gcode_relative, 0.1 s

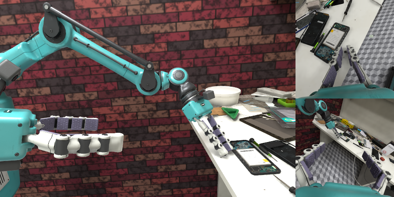R 550 -188 198, 84 45 -29, 50 -85 14, 116. L 835 14 25, 43 -54 -73, -79 -62 0, 16. Camera 624 -467 332, -1 96 -28, 100 -1 -7

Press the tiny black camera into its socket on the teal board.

G4 P0
